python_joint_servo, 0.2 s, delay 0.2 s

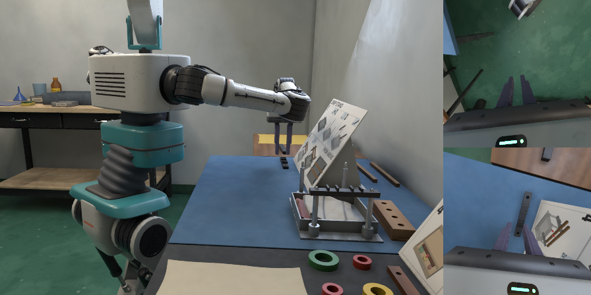R joints 74 38 -68 82 -104 100 -2, 534 -243 860, -1 0 -100, 67 -74 0, 32. L joints 127 61 -118 140 -87 89 -54, 332 276 930, 15 20 -97, -79 62 0, 19. Torso joints 311. Base. Camera -613 -938 1180, 73 65 -23, 67 -75 0
right.servo_j([1.294, 0.671, -1.190, 1.436, -1.812, 1.749, -0.029])
right.gripper.move(0.032)
left.servo_j([2.214, 1.060, -2.068, 2.437, -1.517, 1.547, -0.940])
left.gripper.move(0.019)
torso.move(0.311)
base.move(0.000, 0.000, 0.000)

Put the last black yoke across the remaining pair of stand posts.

right.servo_j([1.293, 0.599, -1.200, 1.302, -1.845, 1.708, -0.002])
left.servo_j([2.213, 1.061, -2.068, 2.437, -1.516, 1.547, -0.941])
